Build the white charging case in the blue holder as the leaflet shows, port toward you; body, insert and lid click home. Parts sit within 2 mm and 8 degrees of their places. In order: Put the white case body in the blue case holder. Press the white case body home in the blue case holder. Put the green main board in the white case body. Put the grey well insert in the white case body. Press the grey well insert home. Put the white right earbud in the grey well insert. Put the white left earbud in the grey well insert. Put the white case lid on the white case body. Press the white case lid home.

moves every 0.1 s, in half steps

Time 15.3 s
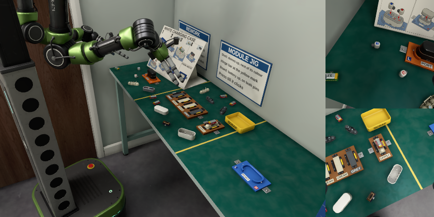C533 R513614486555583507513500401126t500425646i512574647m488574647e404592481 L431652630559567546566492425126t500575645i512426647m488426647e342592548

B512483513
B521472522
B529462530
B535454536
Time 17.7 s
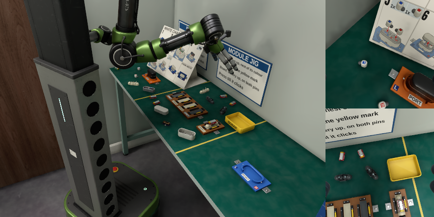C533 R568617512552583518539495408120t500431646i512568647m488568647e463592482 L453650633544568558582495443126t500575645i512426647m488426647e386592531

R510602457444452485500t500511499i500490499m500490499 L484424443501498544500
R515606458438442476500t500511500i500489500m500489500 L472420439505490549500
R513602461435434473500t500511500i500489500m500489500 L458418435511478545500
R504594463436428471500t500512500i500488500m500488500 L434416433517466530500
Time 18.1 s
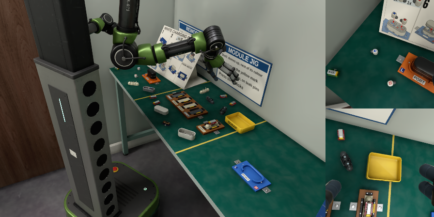C533 R570633505558581508561463430093t500445646i512554647m488554647e463592482 L449638623524576561583516447126t500575645i512426647m488426647e378589524

R494588465435424473500t500511498i500489498m500489498 L413414431524454511500
R482582462438422477500t500511494i500489494m500489494 L396414428524450490500
R471576461438420484500t500512488i500488488m500488488 L390416430525450475500
R457570458441418495500t500513490i500490493m500490493 L390416430523452463500
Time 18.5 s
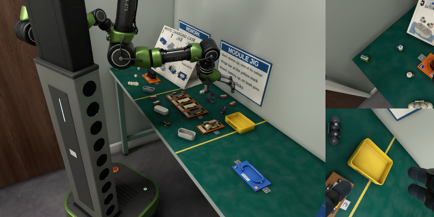C533 R569647499566575507574437477063t500459640i512539641m488539641e460591480 L434624612506568573593522472126t500575645i512426647m488426647e361579509

R448564457445416508500t500518496i500487498m500487498 L395418434523456458500
R437558453451418523500t500504493i500496493m500497493 L407426441519464462500
R428552453454420536500i500499493m500499493 L424438451514472471500
R420548451462422547500 L451460468508482482500e488430436
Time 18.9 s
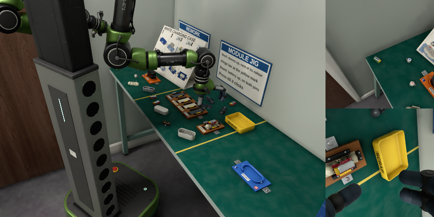C533 R559657492555582513577444530043t500470631i512530633m488530633e458591480 L419612602503559581600504494126t500575645i512426647m488426647e349561492

R415542450467424555500t500506496i500496497m500495497 L474478485e500462463
R409540449475426562500t500499500i500501499m500500499 Le508486482
R403540448482430565500i500501500
R395546446490434568500
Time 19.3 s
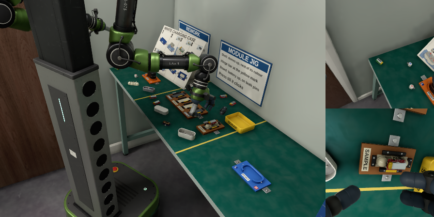C533 R544664484521597515569475568044t500469629i512530630m488530630e460591481 L416609601502558582600500498126t500575645i512426647m488426647e349556487

R393554445497442567500
R408564455500452557500
R432568469502462542500
R461554483501476526500
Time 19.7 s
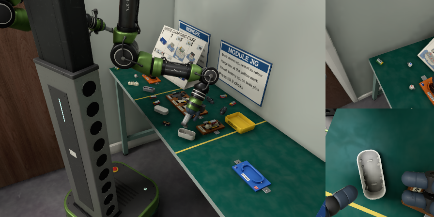C533 R529674476484598515551495586047t500467630i512532631m488531630e465592483 L416609601502557582600500498126t500575645i512426647m488426647e349556487

hold
hold
R497502501
hold
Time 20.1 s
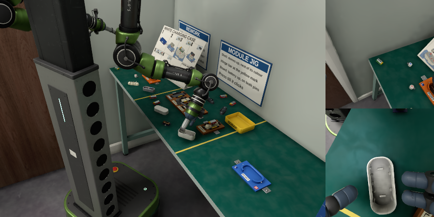C533 R526678475478596514546498589047t500467630i512532631m488531630e466592483 L416609601502557582600500498126t500575645i512426647m488426647e349556487

hold
hold
R504518500498500499500
R509536500 L500500500
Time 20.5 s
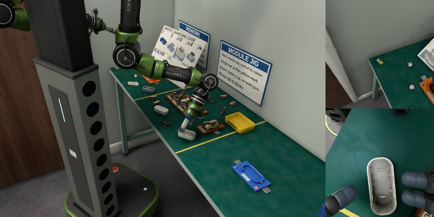C533 R526678475478597514546498589047t500467630i512532631m488531630e466592483 L416609601502557582600500498126t500575645i512426647m488426647e349556487

R509546500
R504544500
R502528501
hold
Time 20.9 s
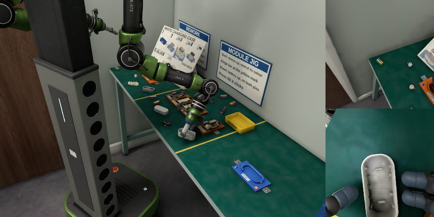C533 R527685475478597513546498589047t500467630i512532631m488531630e470593483 L416609601502557582600500498126t500575645i512426647m488426647e349556487

hold
Rt500504500i500496500m500496500
Rt500512500i500488500m500488500
Rt500512500i500488500
